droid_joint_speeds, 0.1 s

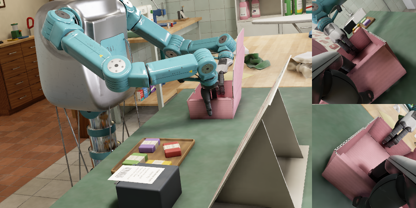R joints 60 18 -53 63 79 -78 -64, 529 -92 28, 1 -7 -100, -7 100 -7, 4, tips 16 38 123, 21 56 124, 5 57 122. L joints 44 27 -32 74 84 -78 -68, 510 142 33, 1 -20 -98, -7 98 -20, 4, tips 16 -42 121, 21 -61 124, 4 -62 124. Torso joints 350. Base. Camera 933 -1423 501, -40 87 -29, 92 38 -13

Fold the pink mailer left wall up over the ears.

[0.00, -0.01, 0.00, -0.03, 0.00, 0.00, -0.02, 1.00, 0.000, 0.000, 0.000, 0.000, 0.000, 0.000, 0.000, 0.000, 0.000, 0.28, -0.06, -0.39, 0.12, -0.56, -0.11, 0.53, 1.00, 0.000, 0.000, 0.000, 0.000, 0.000, 0.000, 0.007, 0.012, 0.006, 0.000, 0.000, 0.000, 0.00]
